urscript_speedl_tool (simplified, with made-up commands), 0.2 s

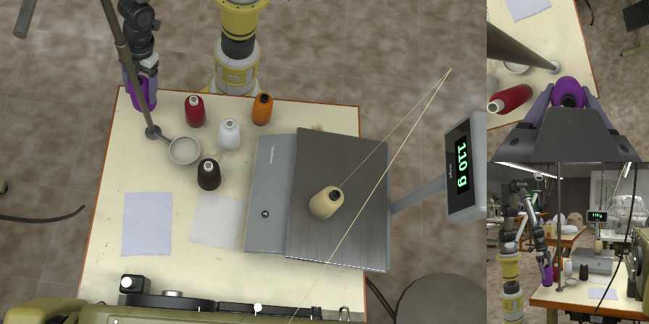R -203 911 512, -11 97 -23, -90 0 43, 56. Camera 1013, 5 94 35, 100 -5 0

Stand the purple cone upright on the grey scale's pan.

speedl(in_tool([0.010, -0.008, -0.044, 0.00, 0.00, 0.00]), a=5)
rq_move(108)
